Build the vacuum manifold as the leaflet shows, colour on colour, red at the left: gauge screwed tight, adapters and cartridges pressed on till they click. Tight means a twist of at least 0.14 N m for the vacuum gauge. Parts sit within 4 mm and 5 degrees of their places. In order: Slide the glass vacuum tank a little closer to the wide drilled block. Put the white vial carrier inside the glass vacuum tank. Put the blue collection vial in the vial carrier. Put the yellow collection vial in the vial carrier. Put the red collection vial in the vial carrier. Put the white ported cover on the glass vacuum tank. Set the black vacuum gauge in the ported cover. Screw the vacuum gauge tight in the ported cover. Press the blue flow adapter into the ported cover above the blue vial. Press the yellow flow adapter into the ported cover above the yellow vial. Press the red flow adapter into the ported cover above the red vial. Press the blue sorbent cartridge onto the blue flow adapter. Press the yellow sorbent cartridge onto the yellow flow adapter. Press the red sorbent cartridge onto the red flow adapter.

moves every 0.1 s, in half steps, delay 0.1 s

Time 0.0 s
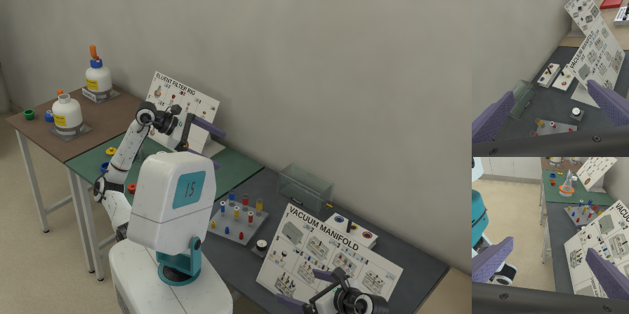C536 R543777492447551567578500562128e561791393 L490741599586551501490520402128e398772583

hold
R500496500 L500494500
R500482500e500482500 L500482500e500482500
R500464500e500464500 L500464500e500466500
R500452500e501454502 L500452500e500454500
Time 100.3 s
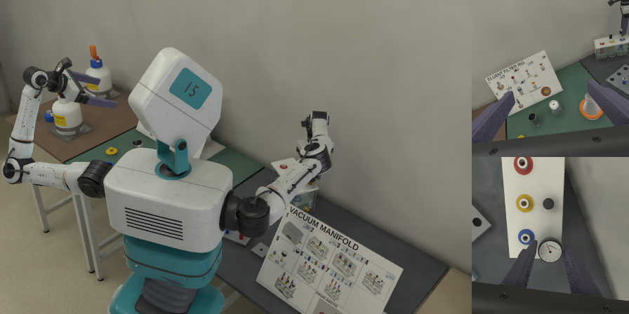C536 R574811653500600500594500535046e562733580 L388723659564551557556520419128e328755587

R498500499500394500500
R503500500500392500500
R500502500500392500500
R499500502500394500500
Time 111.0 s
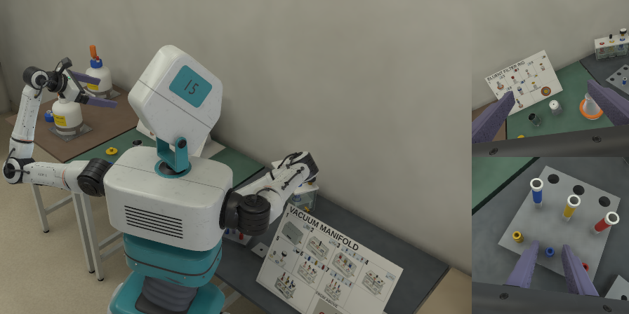C536 R495842614509586551599500483040e553746586 L388724659564551557556520419128e329755587

R500500500500500500460
hold
hold
hold
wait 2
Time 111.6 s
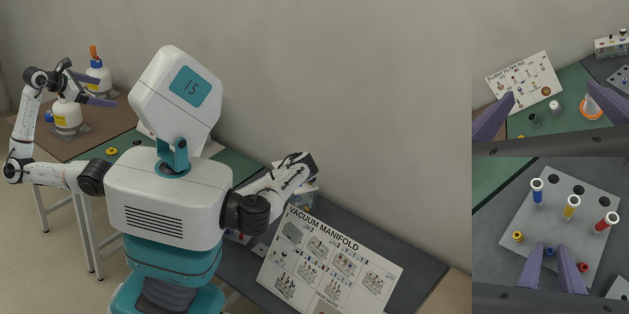C536 R495842614508586551599500483015e553746585 L388723659564551557556520419128e329755587

hold
hold
R500490500
R502470501
R514450509e513456493
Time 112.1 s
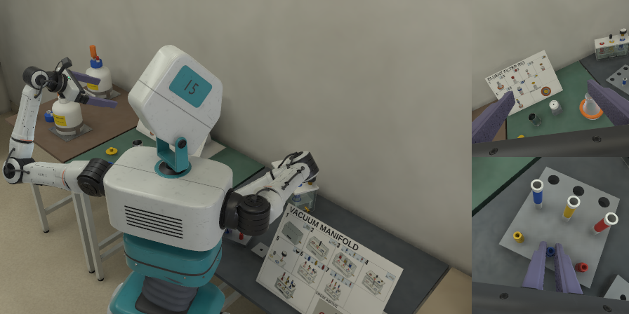C536 R495841613508586551599500483014e554746585 L388723659564551557556520419128e329755587

R533438519
R550432530
R562428535498498499500
R565426537e552424442
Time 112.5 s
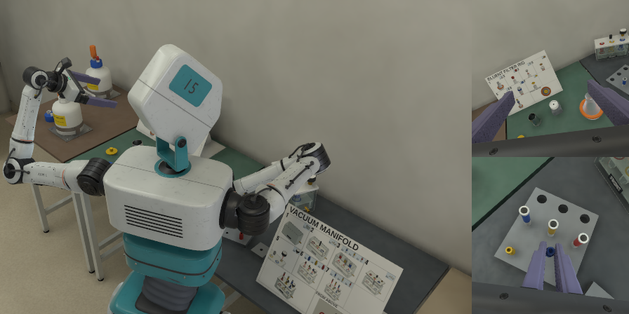C536 R503827618508586551599500483014e561734581 L388724659564551557556520419128e329755587

R565426540500498500500e547430435
R565430540500498500500e544442433
R570430541500498500500e537450432
R573438544500498500500e530460437
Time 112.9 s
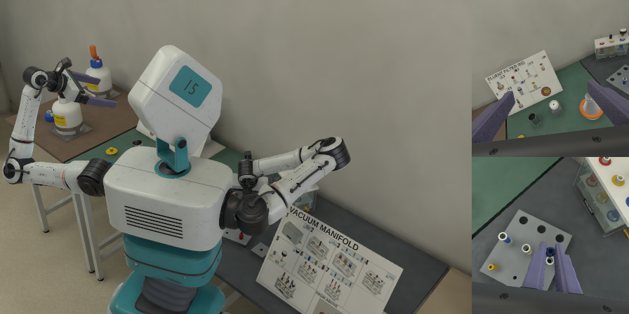C536 R517811627507586551599500485014e572719567 L388723659564551557556520419128e329755587

R577448547500498500500e532488441
R583464550501496498500e534514448
R589478552
R592492551500498500500
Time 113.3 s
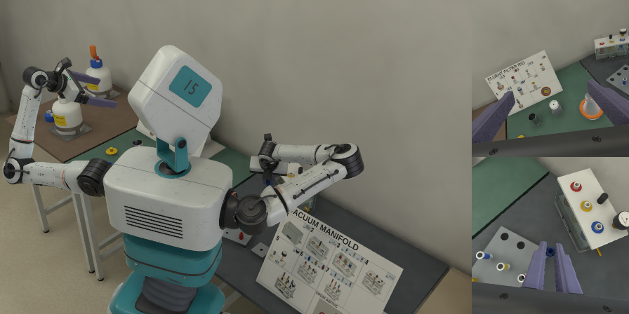C536 R535801637506586551599500488014e579716554 L388723659564551557556520419128e329755587

R591504553500498500500
R591512553501498498500
R589516552501498498500
R571524542501498498500
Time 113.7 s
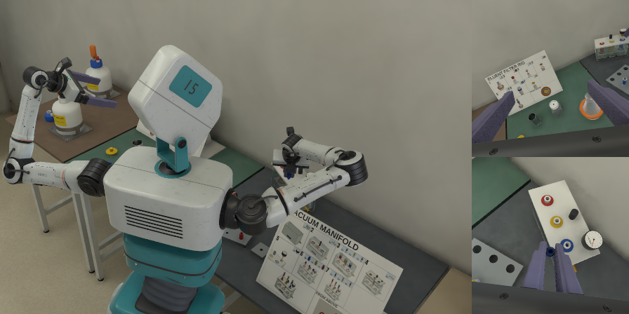C536 R554802649505586551599501489014e582720550 L388723659564551557556520419128e329755587

R541536526e497514513
R517532511
R503516503
R500504500
